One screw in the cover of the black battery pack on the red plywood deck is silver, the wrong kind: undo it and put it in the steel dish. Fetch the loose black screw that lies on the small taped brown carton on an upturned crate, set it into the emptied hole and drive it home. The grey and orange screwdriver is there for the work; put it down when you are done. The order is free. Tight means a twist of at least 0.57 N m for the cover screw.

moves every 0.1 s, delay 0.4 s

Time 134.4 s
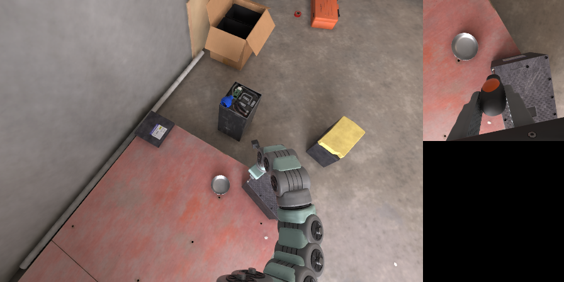C569 R549729299500600500583500556034e558650245 E474569

R500501500500553501500e499503500
R500500501500554500500e499501501
R499500501500550500500e499500501
R499500501500531500500
R500500500500512500500
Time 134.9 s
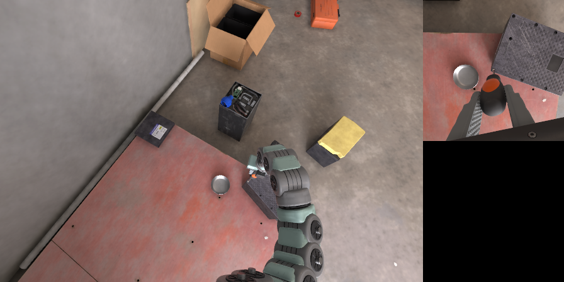C569 R548730299500600500592500461034e558651245 E474569

hold
hold
R499500500
hold
hold
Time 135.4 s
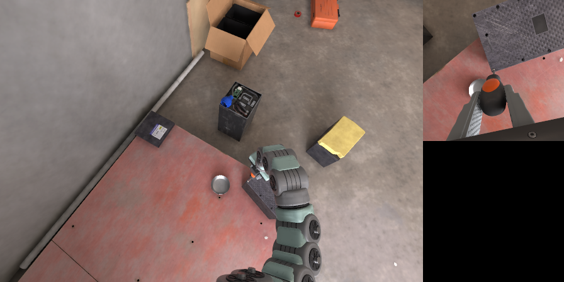C569 R548730299500600500555500416034e557651245 E474569

R500501500
R500503500
R500504500
R500503499
hold
hold
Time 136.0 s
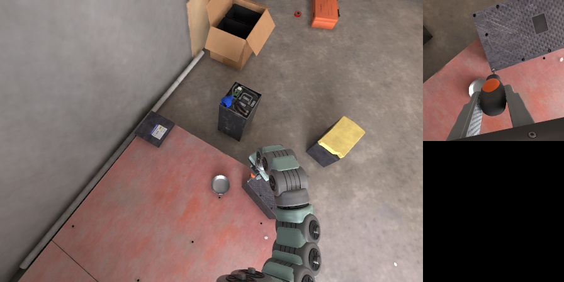C569 R548730299500600500555500416034e557652245 E474569

R500504499500480500500
R500504499500459500500
R500504498500450500500
R500504498501450500500e504497498
R500504498501450500500e502499498
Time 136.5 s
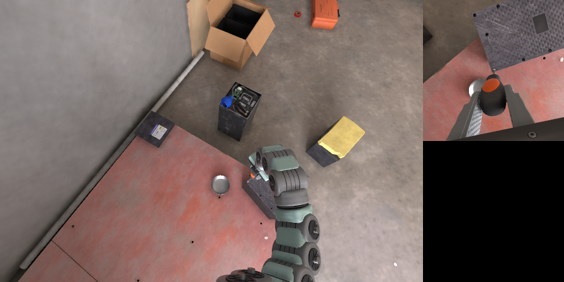C569 R548731299500600500558500418034e557652245 E474569

R501504498500450500500e500501498
R501504498500449500500e500501498
R500504498501449500500e499504497
R500504498501450500500e500502498
R500504499501450500500e501500499
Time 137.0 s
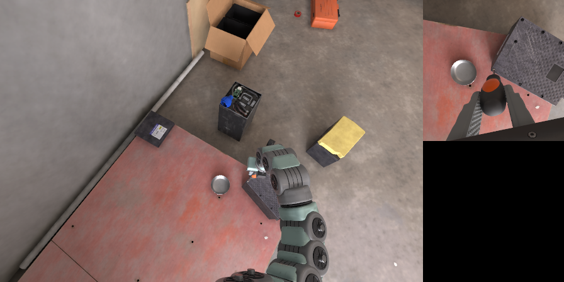C569 R548730299500600500600500495034e559648246 E474569

R501504499500449500500e500502499
R500504499501449500500e500502498
R500504499501450500500e499503497
R500504499501450500500e500500498
R500504499501450500500e499503498
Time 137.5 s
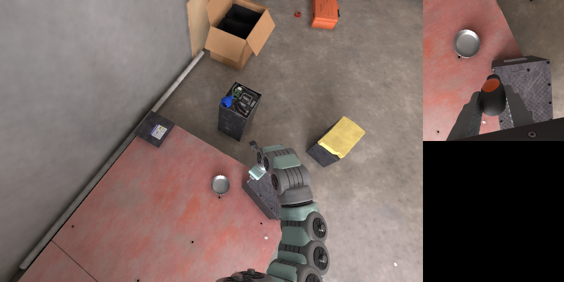C569 R548730299499600500564501577034e559648245 E474569

R500504499501449500500e500501498
R500504499501449500500e499503498
R500504500501450500500e500502499
R499504500501450500500e499503499
R499504499501453500500e499503498
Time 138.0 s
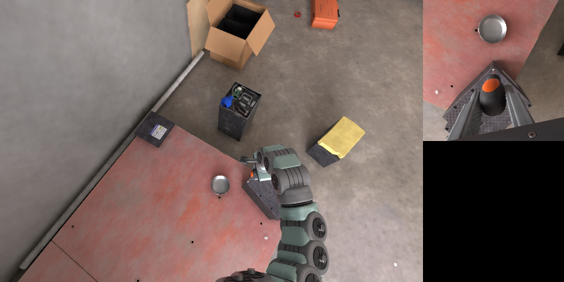C569 R549730299500600500477500597034e559648246 E474569

R499504499501470500500
R500504499501488500500
hold
hold
R501494497501502500508
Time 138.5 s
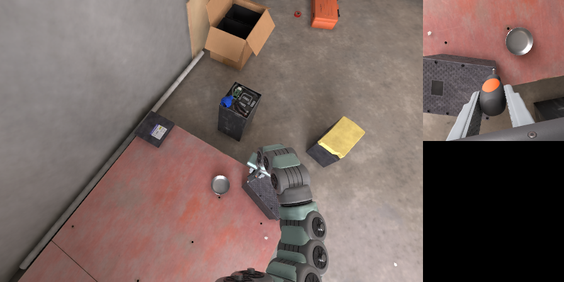C569 R549730299500600500414500550034e559648246 E474569

R505486494501507500500
R519488484500523500500
R533496475499539501500
R540500469499546501500
R540501468499547500500
